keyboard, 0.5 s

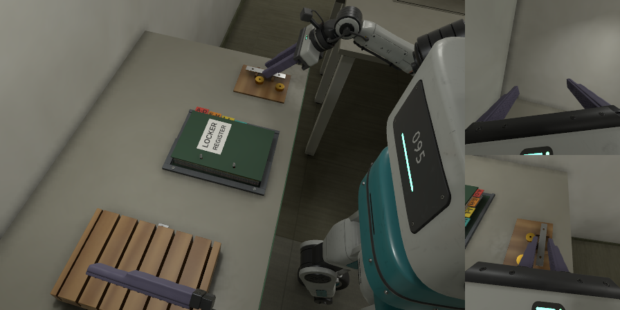R 153 700 820, -63 75 17, 26 0 97, 27. L -136 438 67, -95 4 29, 25 -44 86, 128. Base. Camera 735, 5 81 58, 100 -6 0

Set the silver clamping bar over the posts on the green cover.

R> a1 r3 x27
